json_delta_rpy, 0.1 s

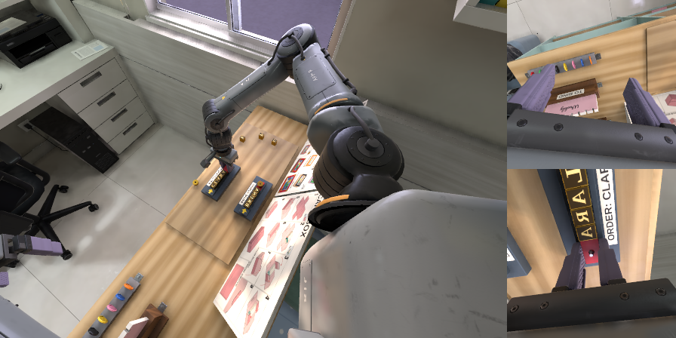R 344 -478 58, -1 0 -100, 93 -38 -1, 22. L 640 -34 330, 0 -6 -100, -74 -67 4, 94. Base. Head -81 60. Camera 170 -66 795, 7 -49 -87, -99 -15 0

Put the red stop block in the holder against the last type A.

{"right": {"position": {"x": 0.0, "y": 0.2, "z": -1.4}, "grip": 0.00}}
